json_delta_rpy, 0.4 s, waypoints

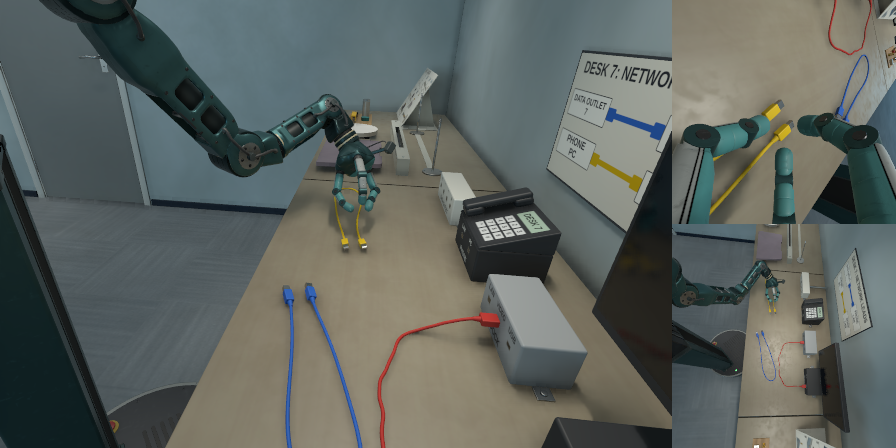R 522 -77 85, -36 -68 -64, -92 13 38, 31, tips 0 -24 152, 20 12 153, -20 12 153. Base. Camera -3 -665 434, 55 70 -46, 80 -60 3

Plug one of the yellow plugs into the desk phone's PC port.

{"arm": {"position": {"x": 0.5, "y": -0.2, "z": -11.8}, "index": {"index_x": 0.2, "index_y": 0.1, "index_z": 0.4}, "middle": {"middle_x": -0.2, "middle_y": 0.1, "middle_z": 0.4}}}
